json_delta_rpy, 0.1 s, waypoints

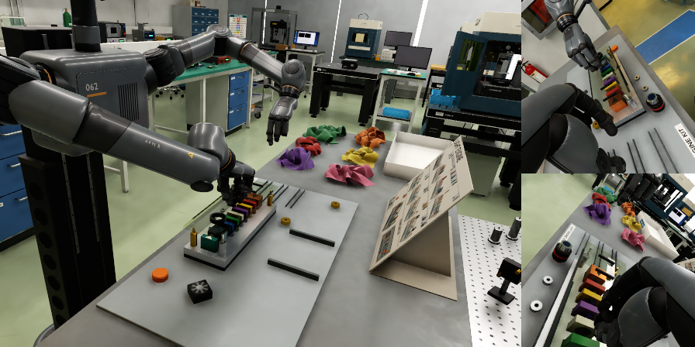R 498 10 121, -2 12 -99, 17 98 11, 10, tips 17 34 123, 25 62 125, 6 59 125, -14 43 56. L 468 319 188, 0 0 -100, -18 98 0, 14, tips 17 -25 124, 25 -67 124, 6 -44 75, -13 -40 66. Base. Camera 888 -692 545, -38 83 -40, 89 44 7

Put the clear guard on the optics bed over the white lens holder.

{"right": {"position": {"x": 0.2, "y": 1.1, "z": -6.2}, "rotation": {"roll": -0.3, "pitch": 0.0, "yaw": -0.5}, "grip": 0.00, "thumb": {"thumb_x": 2.1, "thumb_y": 20.3, "thumb_z": -8.0}, "index": {"index_x": -1.0, "index_y": -15.6, "index_z": -5.9}, "middle": {"middle_x": 0.0, "middle_y": -10.7, "middle_z": -5.3}, "ring": {"ring_x": 0.1, "ring_y": -0.3, "ring_z": -0.1}}, "left": {"position": {"x": -0.9, "y": -0.4, "z": 0.0}, "rotation": {"roll": 0.0, "pitch": 0.3, "yaw": 0.2}, "thumb": {"thumb_x": 0.1, "thumb_y": -0.1, "thumb_z": 0.0}, "index": {"index_x": -0.4, "index_y": 0.9, "index_z": 0.0}, "middle": {"middle_x": 0.0, "middle_y": 0.1, "middle_z": 0.0}, "ring": {"ring_x": 0.0, "ring_y": -0.3, "ring_z": 0.0}}}
